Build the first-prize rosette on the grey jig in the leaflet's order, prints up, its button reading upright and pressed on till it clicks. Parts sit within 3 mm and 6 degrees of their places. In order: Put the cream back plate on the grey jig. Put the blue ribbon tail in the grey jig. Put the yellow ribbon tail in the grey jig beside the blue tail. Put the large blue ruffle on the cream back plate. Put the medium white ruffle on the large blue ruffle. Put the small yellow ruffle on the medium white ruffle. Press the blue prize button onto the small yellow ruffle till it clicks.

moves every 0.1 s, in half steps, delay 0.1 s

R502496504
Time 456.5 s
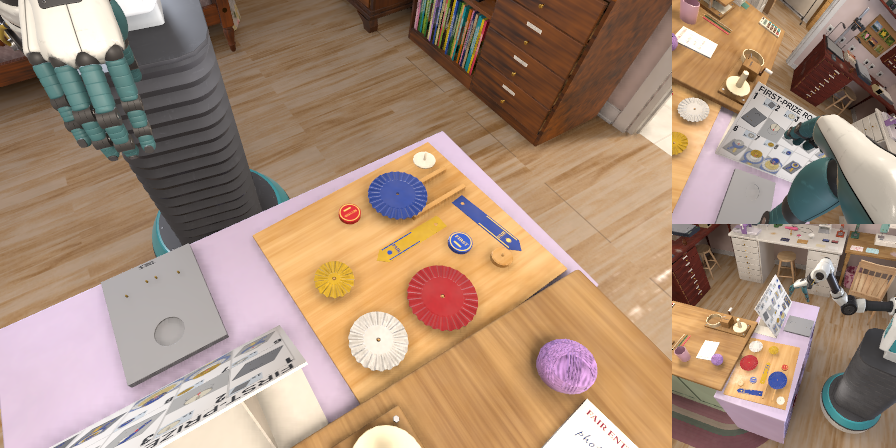C556 R445571340500600500532500405096t515488623i521606624m504606625r487607622l472604602e394581396

Rm500498500
Ri498500500m500481499r500489501l500498501
R499498503i496500500m500456485r500458494l502476507
Ri495500500m502444462r502436467l506446496
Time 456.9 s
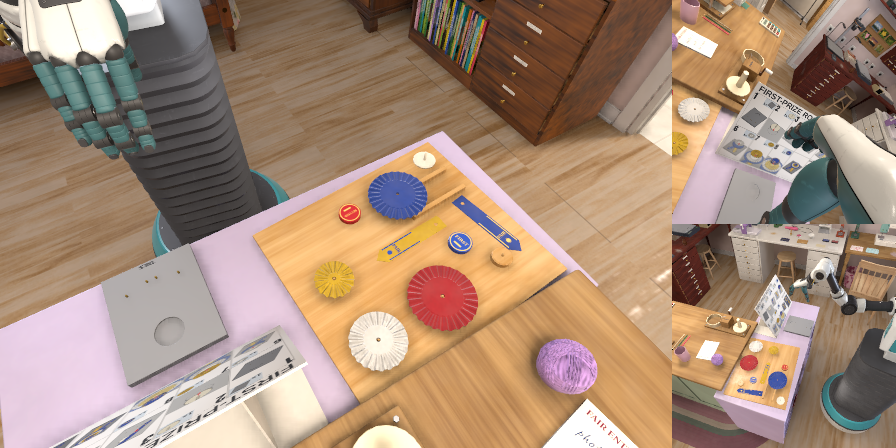C556 R445571340500600500532500405093t515488623i519606624m504585623r487591623l472598605e394581396

Rm502458456r503448447l507438468
Ri498500500m502481468r502475456l504461454
Rl502488462
Rm500498493
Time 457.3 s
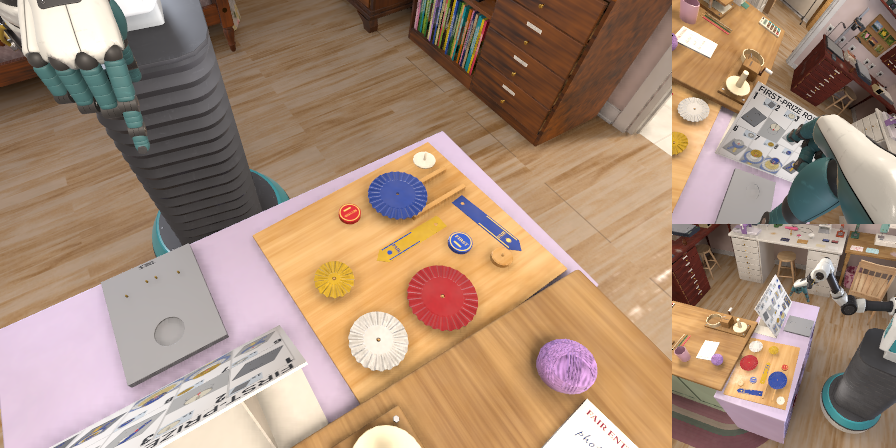C556 R445571340500600500532500405072t515488623i516605624m506544579r490539571l478539565e394581396

Rm500500495r500501495l501500494
Rr500500498l500500498 B500502501
Rr500500498l500500499 B501509502
Rr500500498 B501518504
